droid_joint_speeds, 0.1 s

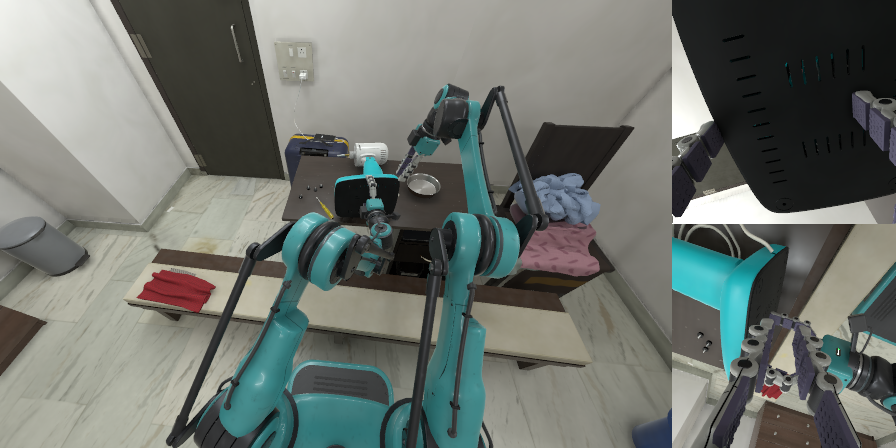R joints 4 49 81 16 89 -104, 728 -160 249, 4 28 -96, -98 -16 -8, 20. L joints -30 47 146 -76 40 -11, 754 -50 138, 97 17 -16, -16 -2 -99, 116. Torso joints 14. Camera 52 6 766, 64 6 -77, 9 -100 0

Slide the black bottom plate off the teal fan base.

[0.00, 0.00, 0.00, 0.00, 0.00, 0.00, 0.83, -0.02, 0.01, 0.04, -0.06, 0.00, 0.08, 0.00, 0.000]
